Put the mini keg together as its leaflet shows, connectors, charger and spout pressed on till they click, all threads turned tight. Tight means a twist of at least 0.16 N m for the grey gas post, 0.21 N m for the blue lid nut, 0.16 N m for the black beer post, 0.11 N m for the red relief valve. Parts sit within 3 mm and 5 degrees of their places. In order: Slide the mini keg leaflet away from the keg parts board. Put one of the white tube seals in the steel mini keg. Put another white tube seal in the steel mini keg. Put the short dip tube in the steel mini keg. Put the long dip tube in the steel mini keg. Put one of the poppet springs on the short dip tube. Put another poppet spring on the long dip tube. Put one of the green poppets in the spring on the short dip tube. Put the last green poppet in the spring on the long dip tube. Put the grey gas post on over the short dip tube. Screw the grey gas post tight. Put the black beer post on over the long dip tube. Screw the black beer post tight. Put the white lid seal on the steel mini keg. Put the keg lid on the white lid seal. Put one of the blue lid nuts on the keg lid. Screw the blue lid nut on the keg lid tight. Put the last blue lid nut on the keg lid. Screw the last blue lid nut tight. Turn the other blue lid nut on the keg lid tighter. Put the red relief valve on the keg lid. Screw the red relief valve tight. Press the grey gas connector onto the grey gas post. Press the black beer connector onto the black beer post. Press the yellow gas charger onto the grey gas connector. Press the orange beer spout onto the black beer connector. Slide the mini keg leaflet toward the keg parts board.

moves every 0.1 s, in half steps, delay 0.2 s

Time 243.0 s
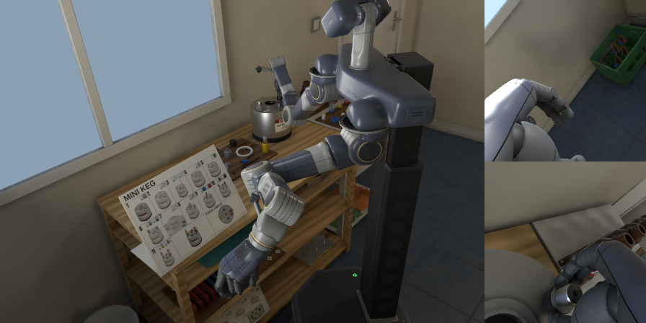C532 R533699728499600500546500589029t514524624i524567625m506567625r491541558l479540552e541684637 L486682403500600500593500537044t515483624i524424626m507423625r490460566l479461560e502660478

R498498499498594499500
R499496497499568497500r500501499l500501499
R501496498501530498500
hold
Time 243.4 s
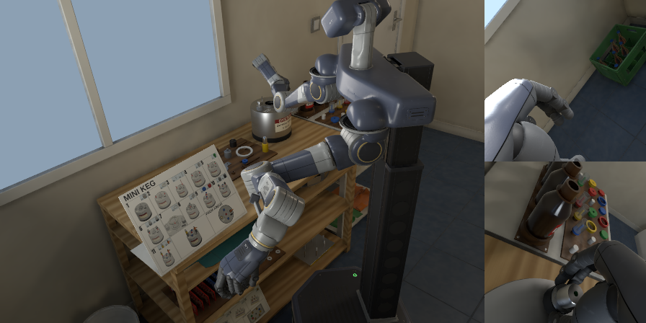C532 R533699728500600501592499540029t513524624i524567625m506567625r490542557l478541551e534668644 L486682403500600500593500537044t515483624i524424626m507423625r490460566l479461560e502660478

hold
R500496500497498501500t503512497i499493498m500494498
R500496500497496501500t501503500i500498500m500498500
R501496498499492502500t500499500i500501500m500501500
